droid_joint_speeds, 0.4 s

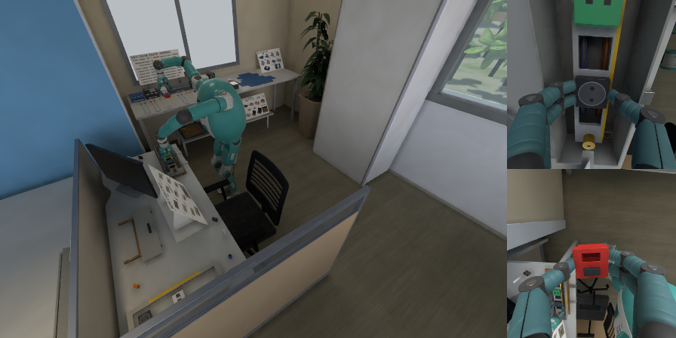R joints 98 117 -70 127 -64 97 29, 277 -402 1109, 0 -1 -100, -100 -9 0, 42, tips 0 -30 145, 12 29 146, -12 29 146. L joints 100 38 -112 83 -79 53 -120, 498 112 799, 2 0 -100, -100 3 -2, 41, tips 0 30 145, 12 -28 146, -12 -28 146. Torso joints 478. Base. Camera 643 1539 1815, -40 -63 -66, -83 56 -3

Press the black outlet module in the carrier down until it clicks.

[0.00, 0.01, 0.00, 0.01, 0.00, 0.00, 0.00, 0.79, 0.000, 0.000, 0.000, 0.000, 0.000, 0.000, 0.000, 0.000, 0.000, 0.04, 0.04, 0.01, 0.06, 0.01, 0.03, 0.02, 0.79, 0.000, 0.000, 0.000, 0.000, 0.000, 0.000, 0.000, 0.000, 0.000, 0.002, 0.001, -0.001, 0.000]
